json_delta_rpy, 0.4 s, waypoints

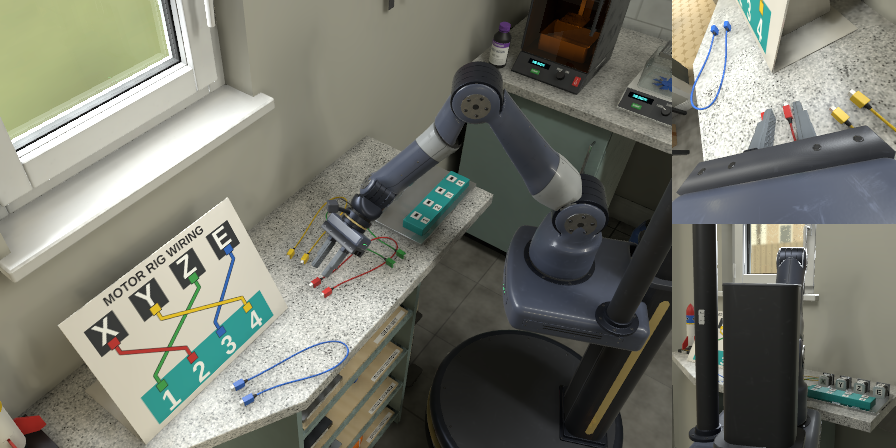R 601 155 51, 46 60 -66, 80 -60 1, 28. Base. Camera 340 1107 1180, 16 -69 -71, -97 -23 0

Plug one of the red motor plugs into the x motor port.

{"arm": {"position": {"x": 5.5, "y": 5.8, "z": -31.1}, "rotation": {"roll": 0.2, "pitch": 0.1, "yaw": 0.5}}, "base": {"forward": 0.0, "left": 0.1, "turn_left": 0.0}}
